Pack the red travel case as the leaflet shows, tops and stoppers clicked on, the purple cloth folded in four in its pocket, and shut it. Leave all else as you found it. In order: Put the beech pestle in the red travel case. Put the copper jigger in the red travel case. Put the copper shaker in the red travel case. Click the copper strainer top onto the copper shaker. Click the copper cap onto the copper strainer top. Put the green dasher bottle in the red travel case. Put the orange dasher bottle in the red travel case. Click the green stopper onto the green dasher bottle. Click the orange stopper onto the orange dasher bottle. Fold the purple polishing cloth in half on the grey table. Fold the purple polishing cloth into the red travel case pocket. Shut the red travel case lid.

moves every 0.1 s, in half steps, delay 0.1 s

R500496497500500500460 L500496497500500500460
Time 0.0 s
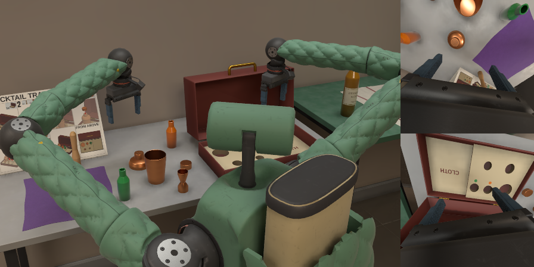C526 R573678680500600500429500430110e673620602 L432678649500600500429500429110e382641534

R500496497500500500460 L481496485500498500460
R500496497500500500460 L454498466500498500460
L424498448500496500460
L409496437500494500460
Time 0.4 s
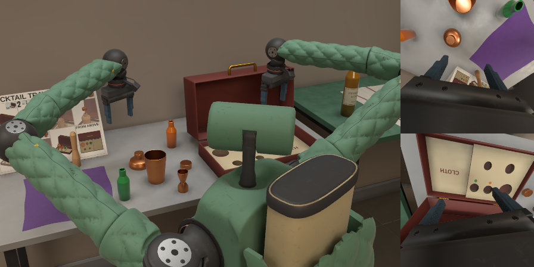C526 R573678680500600500429500429110e673620603 L426679645500600500430500429074e379641530

L403496434500494500474e457510434
R501498499501500501460 L403498434500494500500e460510431
R501498499501500501469 L403498434500494500500e463510431
L402496435500494500500
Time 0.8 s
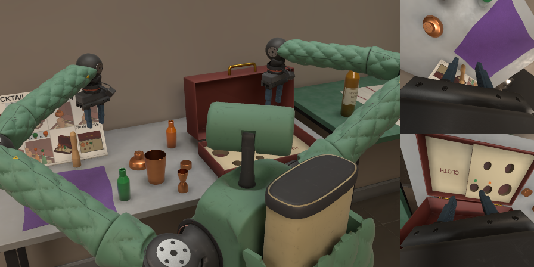C526 R573678680499600500429500430043e673620602 L405679632500600500433500426040e369643515

L402494435500494500500
L402498432500494500500
L403498434500494500500
L403498434500494500500e478512439
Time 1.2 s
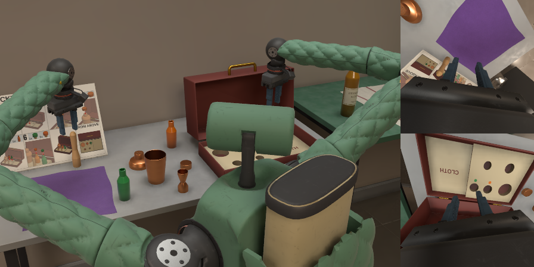C526 R572678680499600500429500430040e673621602 L385678619500600500436500423040e362646498

L411496440500494500500
L428496449500494500500
L451498466
L478498485
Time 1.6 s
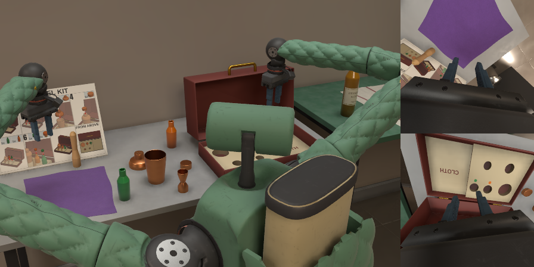C526 R573678680499600500429500430040e674621602 L368678608501600501440501420040e357648485

L496498496499500501500
hold
hold
hold
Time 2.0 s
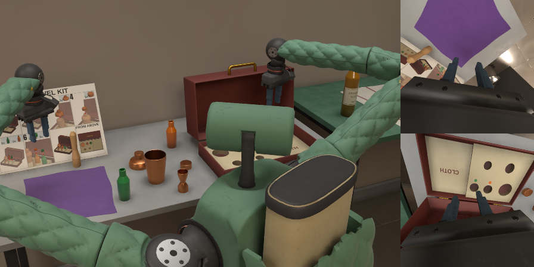C526 R573678680499600500429500430040e673621602 L366678607500600500440500420040e357648483

R500494494
R500494494 L500496494
R500492494 L502494493
R500494494
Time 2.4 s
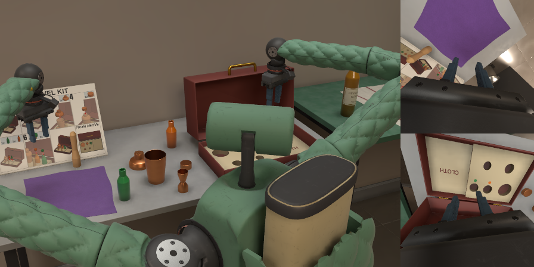C526 R572677680499600500429500429040e674620602 L366678607500600500440500420040e357648483

hold
hold
hold
B502496495
B509486481
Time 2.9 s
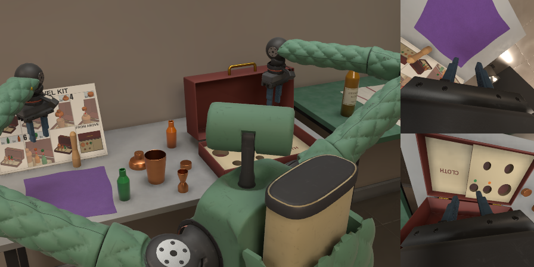C526 R572677680499600500429500430040e674620602 L366678607500600500440500420040e357648483

B517473463
B523462449
B525456443
B524459446
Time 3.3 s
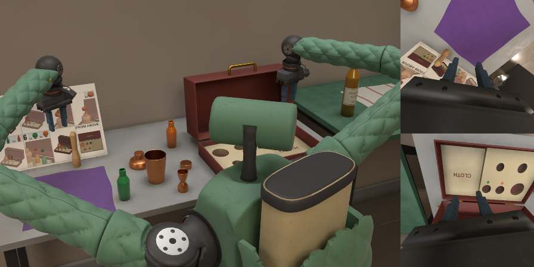C526 R592677686500600501423500436040e686621601 L380678633500600500433500426040e360648512

B519469458
R495484483501500499500 B511483476
hold
hold
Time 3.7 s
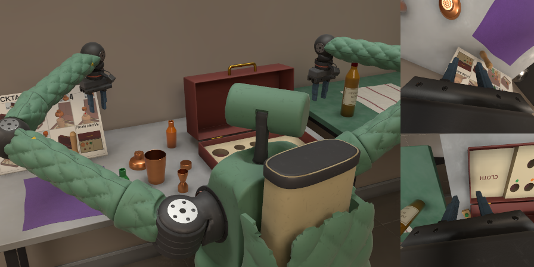C526 R621678695499600500416499446040e703620595 L404678667499600499424499435040e367648546

hold
hold
hold
hold
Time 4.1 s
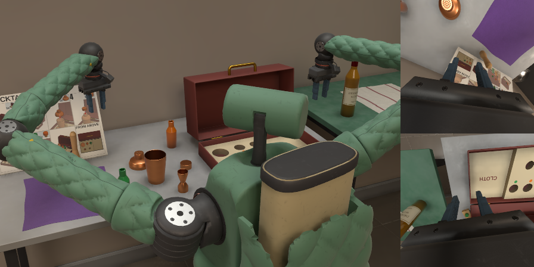C526 R621677693500600500416500446040e703620596 L404678666500600500424500435040e368648547

hold
R497494494 L473504484500498500520 B500500500
L450514477500496500500
L428524470500494500500
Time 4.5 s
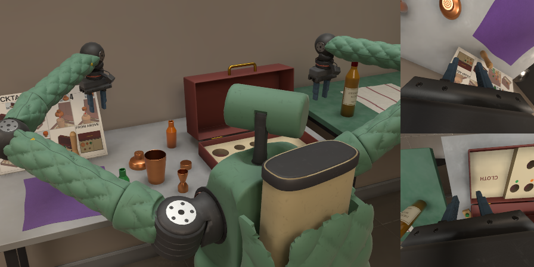C526 R621677693500600500416500446040e703620596 L402678665500600500424500434040e368648546

L418526466501492499500
L414528464501492499500
L421530466501492501500e483520466
L446536476e488518478
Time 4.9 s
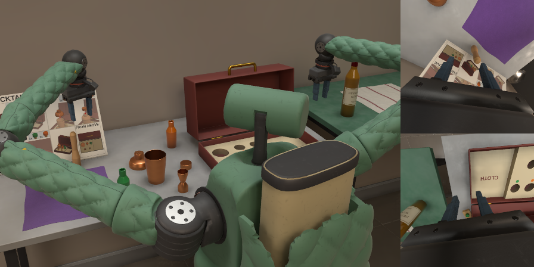C526 R621677694500600500416500446040e703620596 L387684660501600500428500431060e363654537

L472536487500498500500e493516490
L490524495e498512504
Le500512506
hold
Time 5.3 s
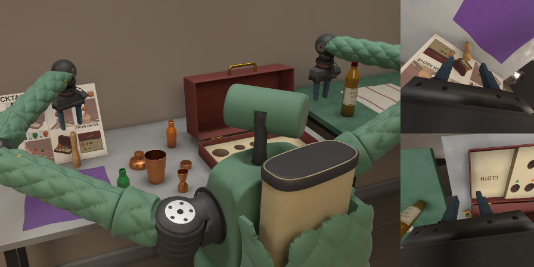C526 R621677694500600500416500446040e703621596 L379691657500600500429500429060e361656533

hold
L502516496
L503538497
L501550499
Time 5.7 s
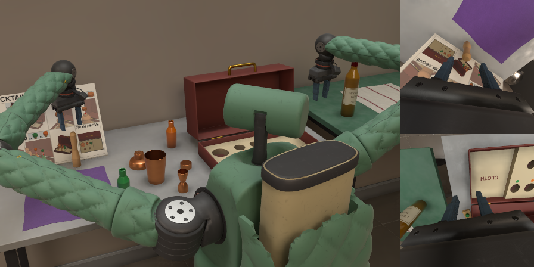C526 R621677694500600500416500446040e703620597 L379692656500600500429500429060e360657533

L499550499
L497544497501500501500
L499538496e500514508
L500524497
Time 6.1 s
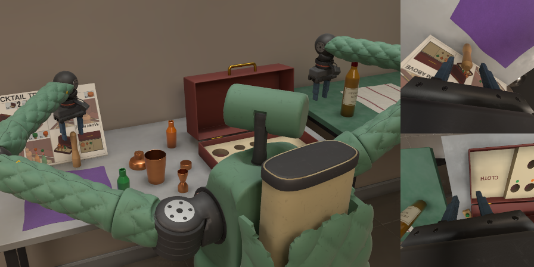C526 R621677694500600500416500446040e703620597 L379703657500600500429500429060e359662532

hold
hold
L500498497500500500460
L500498497500500500460
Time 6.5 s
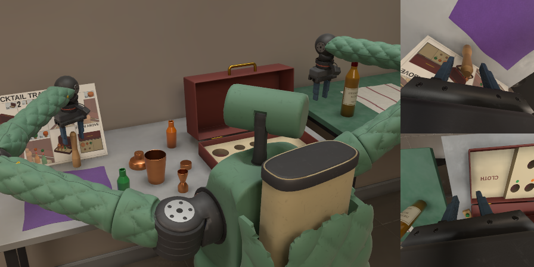C526 R621677694500600500416500446040e703621596 L379706657500600500429500429060e359663532

L500498497500500500460
L500498497500500500460
L500498497500500500472
hold
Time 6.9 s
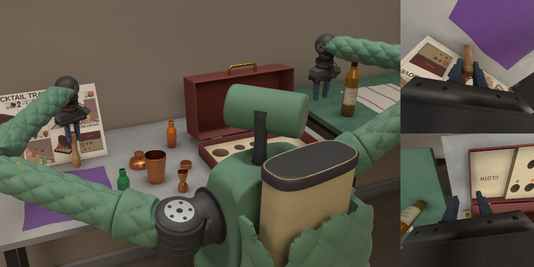C526 R621677694500600500416500446040e703621596 L379707657499600500429500429024e359663532

hold
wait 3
L503466497
L516438497
L552432499
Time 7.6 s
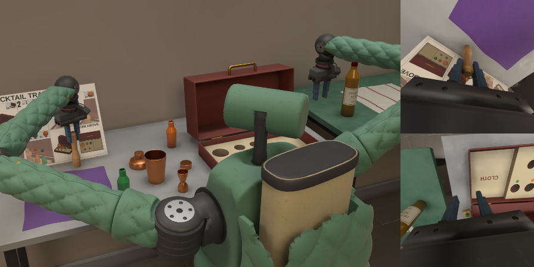C526 R621677694500600500416500446040e703621596 L379705657500600500429500429024e359662532

L588446499
L608452500e518470535
L608456500
R499496496 L609456499
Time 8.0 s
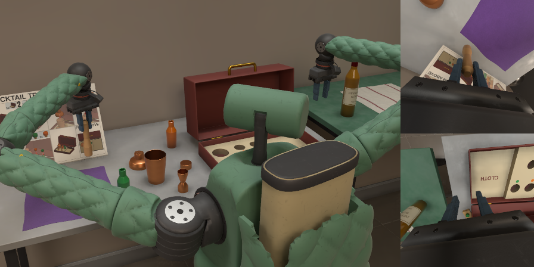C526 R621677694500600500416500446040e703621596 L395693657499600500429499429024e362656536

L611458498
L611464498e524474545
L613468498e527472548
L612476499e528478553
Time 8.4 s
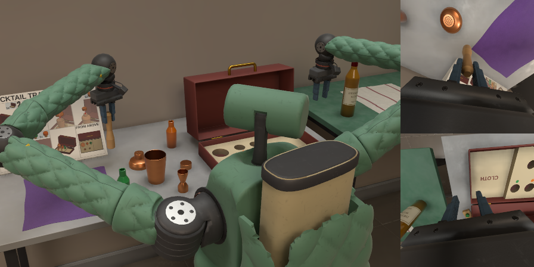C526 R621677694500600500416500446040e703620596 L418685657499600500429500429024e366650543

L615482499e531482556
L618488499e535484560
L613492501e535488560
L615496499e540484563
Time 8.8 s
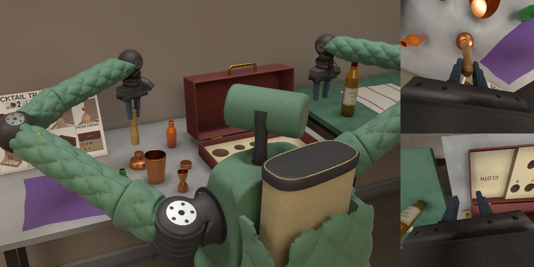C526 R621677694500600500416500446040e703621596 L442682657499600500429499429024e372645553

L616498498e543484563
L616498498e549482566
L618496499
L616496498
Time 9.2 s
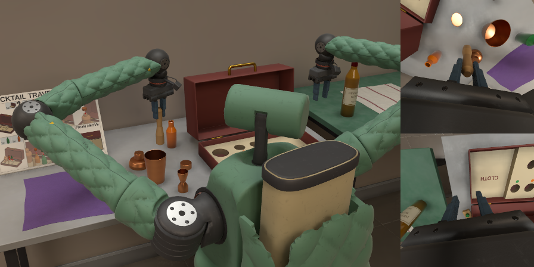C526 R621677694500600500416500446040e703620596 L465682658499600500429499429024e381641565

L615496499
L616496498e564484569
L615496499e567482566
L616498498e571484565
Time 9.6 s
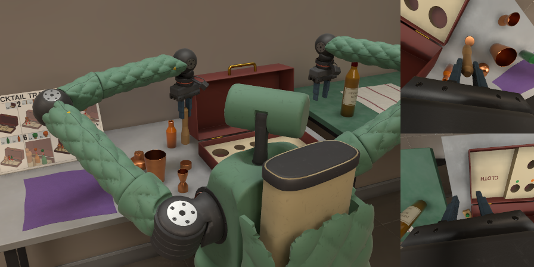C526 R621677694500600500416500446040e703620596 L490681658499600500429499429024e393637578

L618500499e576490567
L615504499e577492565
L615506499501500499500e581492564
L613510498e583494560
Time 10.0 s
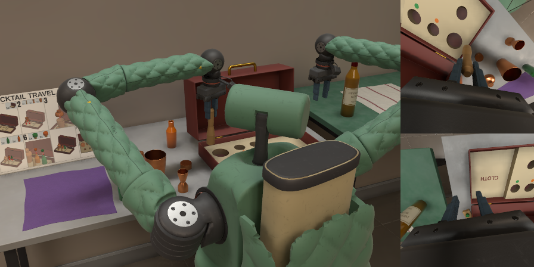C526 R621677694500600500416500446040e703620596 L514682658499600500429499429024e408633591

L613512498
L616514498
L612516499
L609518499
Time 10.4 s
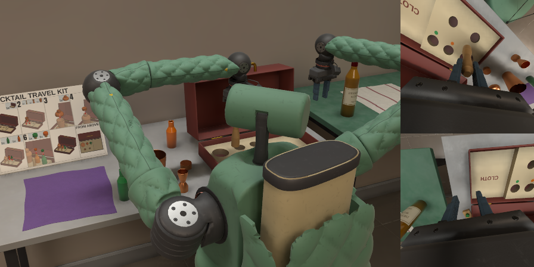C526 R621677694500600500416500446040e703620596 L538685658499600500429500429024e425631602

L603524499e589508546
L571534498e566514535
L537542496e535522525
L510528496
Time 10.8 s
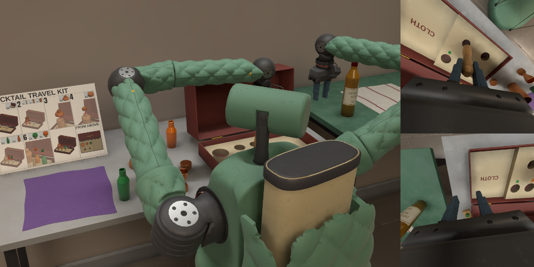C526 R621677694500600500416500446040e703620597 L559691659499600500429500429024e442631610

L502508496
hold
hold
hold
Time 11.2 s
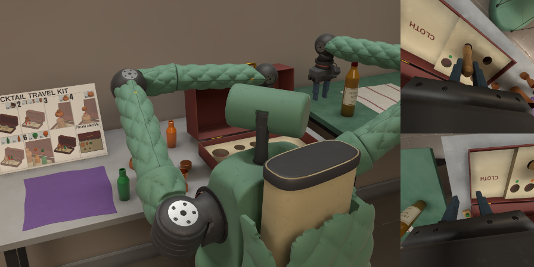C526 R621677694500600500416500446040e703620597 L560695658500600500429500429024e443633612

hold
L497498497
L497502497
L499506496
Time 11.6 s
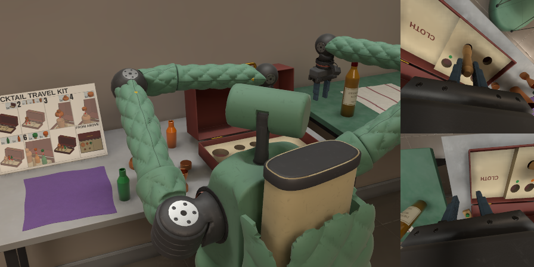C526 R621677694500600500416500446040e703620597 L560695658500600500429500429024e443633612

L500508494
L499508496
L500508497
L499508499
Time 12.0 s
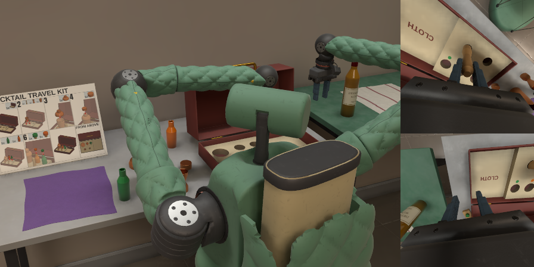C526 R621677694500600500416500446040e703620597 L560697658500600500429500429024e442634612

L500508497
L500508497
L500508497
L499508499
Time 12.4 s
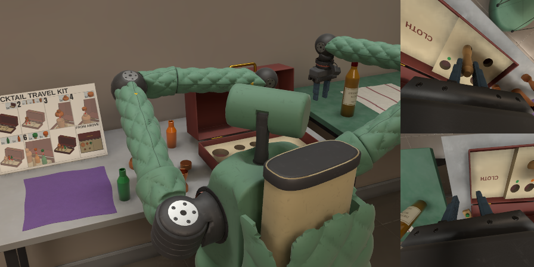C526 R621677694500600500416500446040e703620597 L560699658500600500429500429024e443635612

L500508497
L500506497
L500506497
L500506497
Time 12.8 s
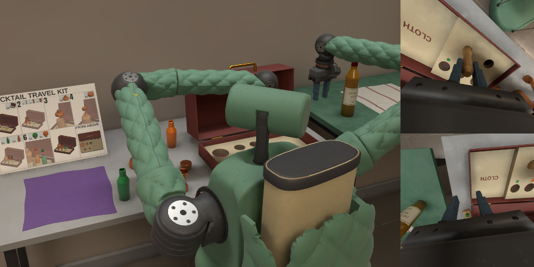C526 R621677694500600500416500446040e703620597 L560702658500600500429500429024e442636613

L499508496
L500508497
L499508499
L499506499
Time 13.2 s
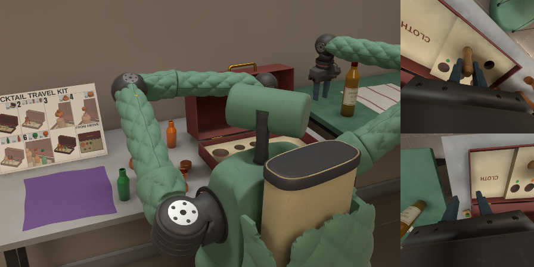C526 R621677694500600500416500446040e703620597 L560704658500600500429500429024e442637613

L500496497
hold
hold
hold
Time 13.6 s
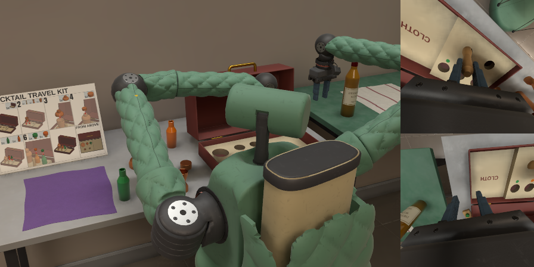C526 R621677694500600500416500446040e703620597 L560704658500600500429500429024e443638613

hold
hold
L499498499500500500517
hold
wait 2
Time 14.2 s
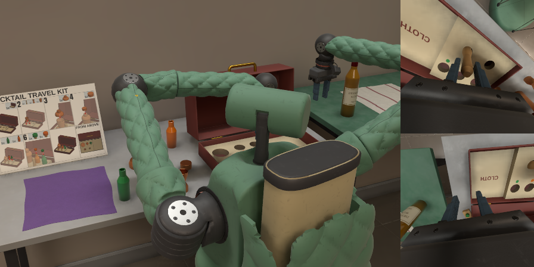C526 R621677694500600500416500446040e703620597 L560704658499600500429500429040e443638613

L499496496
L499472496
L499440496
L482418486
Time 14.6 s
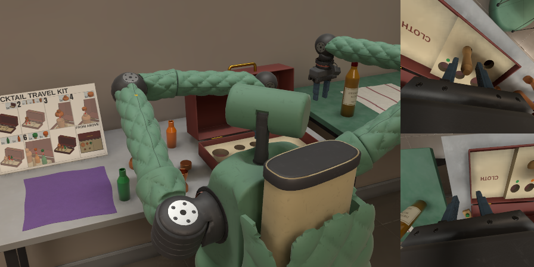C526 R621677694500600500416500446040e703620597 L560701658500600500429500429041e442637613

L456418472
L429432456
L412450444500498500532e423482453
L403468439e414490448
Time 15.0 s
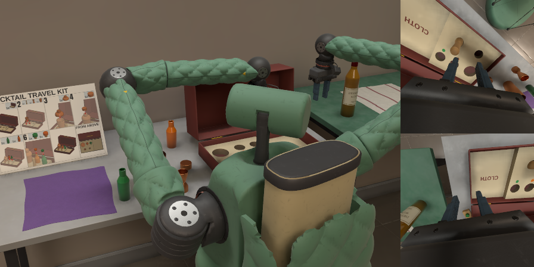C526 R621677694500600500416500446040e703620597 L550686652500600501429500429041e434630607

L403478439e412498447
L401488438e412506444
L402494435e411512440
L403498437e413516438
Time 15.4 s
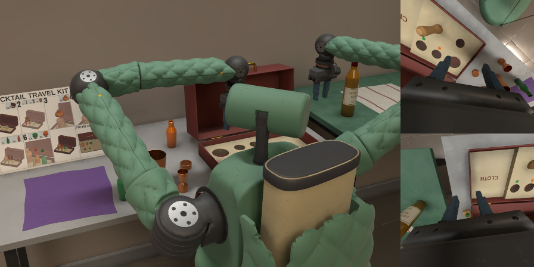C526 R621677694500600500416500446040e703620597 L529682640500600501430500429073e415628594

L400500436e413520433
L401512438e416524430
L403526439e418534429
L408542442e422544433
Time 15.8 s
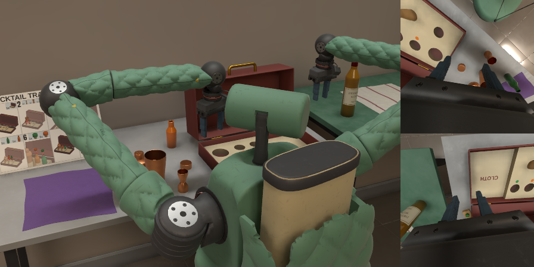C526 R621677694500600500416500446040e703620597 L509684627500600501430500429073e396631579

L418556447e430550439
L425568452e437554444
L429576454e441558446
L447574464499500499500e456554459
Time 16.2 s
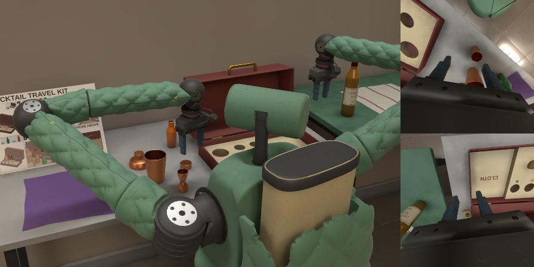C526 R621677694500600500416500446040e703620597 L492697617500600501430500429073e380641564

L466568477
L486542491
L496518496
L500500497
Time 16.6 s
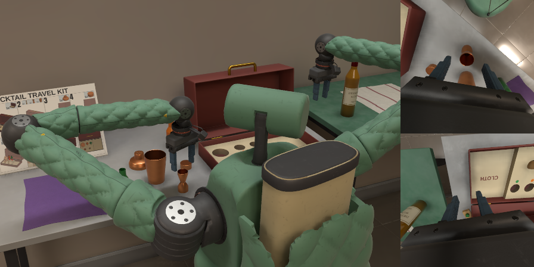C526 R621677694500600500416500446040e703620597 L486709614500600500430500429073e373650558

hold
hold
L499508499
L497524500501502501500
